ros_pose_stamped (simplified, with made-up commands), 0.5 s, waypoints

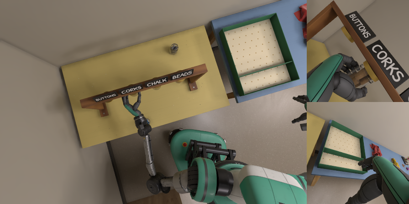R 446 -221 352, 0 0 -100, 100 0 0, 96, tips 15 -12 123, 21 106 124, 4 106 125, -13 107 122, -28 104 102. L 433 595 285, 99 -7 8, -7 -100 -1, 48, tips 16 -17 124, 21 -80 126, 4 -80 125, -13 -81 122, -27 -79 109. Base. Camera 327 463 1247, 7 2 -100, 14 -99 -1
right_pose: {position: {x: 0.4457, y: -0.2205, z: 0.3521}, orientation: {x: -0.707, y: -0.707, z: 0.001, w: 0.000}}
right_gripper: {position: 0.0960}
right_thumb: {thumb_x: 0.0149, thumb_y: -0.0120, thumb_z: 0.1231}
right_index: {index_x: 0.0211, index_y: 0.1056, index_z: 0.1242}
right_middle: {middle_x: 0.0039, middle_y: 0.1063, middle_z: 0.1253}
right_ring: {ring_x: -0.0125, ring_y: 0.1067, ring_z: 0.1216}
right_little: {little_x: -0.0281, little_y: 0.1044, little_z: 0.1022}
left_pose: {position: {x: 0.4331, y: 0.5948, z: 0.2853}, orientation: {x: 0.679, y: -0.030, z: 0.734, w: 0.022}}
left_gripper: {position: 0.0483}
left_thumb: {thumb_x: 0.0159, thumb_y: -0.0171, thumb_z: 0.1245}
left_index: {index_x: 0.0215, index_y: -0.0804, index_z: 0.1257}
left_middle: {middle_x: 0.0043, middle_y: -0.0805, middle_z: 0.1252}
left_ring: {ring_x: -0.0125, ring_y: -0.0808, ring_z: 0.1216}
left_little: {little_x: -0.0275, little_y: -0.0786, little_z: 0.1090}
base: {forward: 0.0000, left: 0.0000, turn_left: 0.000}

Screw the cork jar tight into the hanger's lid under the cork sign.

right_pose: {position: {x: 0.4454, y: -0.2203, z: 0.3525}, orientation: {x: -0.707, y: -0.707, z: 0.001, w: 0.000}}
left_pose: {position: {x: 0.4328, y: 0.5947, z: 0.2817}, orientation: {x: 0.660, y: 0.157, z: 0.713, w: -0.175}}
left_gripper: {position: 0.0342}
left_thumb: {thumb_x: 0.0150, thumb_y: -0.0254, thumb_z: 0.1230}
left_index: {index_x: 0.0208, index_y: -0.0739, index_z: 0.1246}
left_middle: {middle_x: 0.0043, middle_y: -0.0764, middle_z: 0.1242}
left_ring: {ring_x: -0.0125, ring_y: -0.0782, ring_z: 0.1214}
left_little: {little_x: -0.0272, little_y: -0.0777, little_z: 0.1090}
